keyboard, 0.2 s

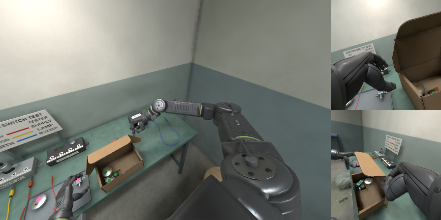R -158 462 360, -24 83 -50, -97 -14 22, 0, tips 19 38 69, 15 41 105, 5 37 62, -9 34 56, -19 33 50. L -364 560 171, 4 68 73, 57 59 -58, 48, tips 12 -9 105, 18 -70 105, 3 -70 105, -11 -70 102, -23 -71 92. Base. Camera 1503, 0 64 77, 100 0 0

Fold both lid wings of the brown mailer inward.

R> d24 f24 s26 i6 j2
